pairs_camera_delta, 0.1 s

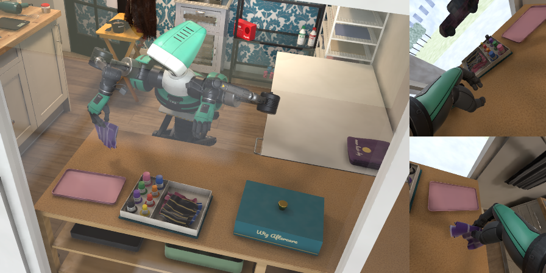R -432 -54 1699, 6 73 68, -71 51 -48, 0, tips 15 35 125, 22 49 125, 6 50 127, -10 43 56, -22 42 51. L -25 -17 1722, -7 80 60, 31 -55 77, 24, tips 15 -27 124, 24 -66 125, 6 -66 125, -10 -40 66, -22 -39 59. Base. Camera 1993, 7 -80 -59

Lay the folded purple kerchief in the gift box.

R: position x=+0 y=+0 z=+0 thumb thumb_x=+3 thumb_y=+28 thumb_z=-11 index index_x=-2 index_y=-13 index_z=-6 middle middle_x=-2 middle_y=-13 middle_z=-8 ring ring_x=+0 ring_y=+0 ring_z=+0 little little_x=+0 little_y=+0 little_z=+0 | L: position x=+0 y=+0 z=+0 rotation rx=+0.1 ry=+0.0 rz=-0.1 grip=+1 thumb thumb_x=+0 thumb_y=+0 thumb_z=+0 index index_x=+0 index_y=+0 index_z=+0 middle middle_x=+0 middle_y=-1 middle_z=+0 ring ring_x=+0 ring_y=+0 ring_z=+1 little little_x=+0 little_y=+0 little_z=-1 | base forward=+1 left=+1 turn_left=+0.6
